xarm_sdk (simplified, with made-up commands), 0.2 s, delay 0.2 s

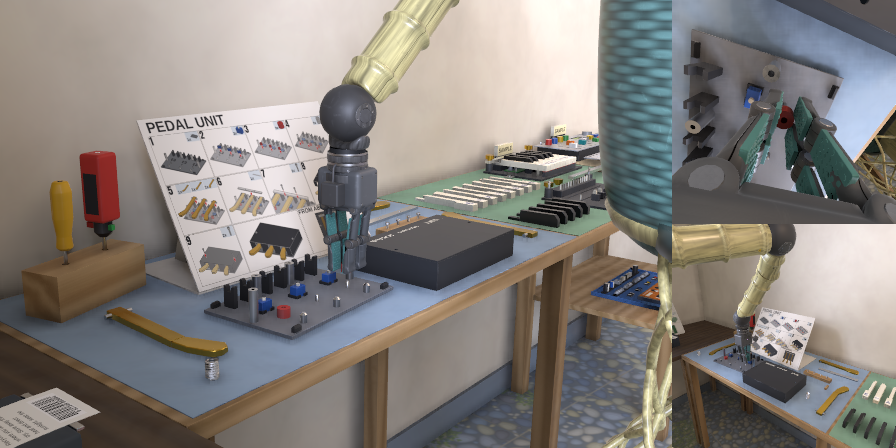R 642 -109 58, 0 0 -100, -100 -7 0, 15. Camera -124 826 432, 62 -74 -26, -76 -65 0
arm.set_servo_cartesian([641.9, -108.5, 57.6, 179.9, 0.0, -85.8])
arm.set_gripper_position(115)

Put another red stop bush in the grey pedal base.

arm.set_servo_cartesian([642.3, -108.6, 53.3, 180.1, 0.1, -85.8])
arm.set_gripper_position(94)
